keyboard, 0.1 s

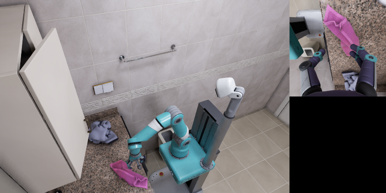R -53 1112 578, -1 100 0, -92 0 -40, 58, tips 0 -37 122, 10 36 123, -10 36 123. Camera 2155, 0 68 73, 100 0 0

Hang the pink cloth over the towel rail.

> d9 f16 s10 q2 x12 thumb 0 -5 0
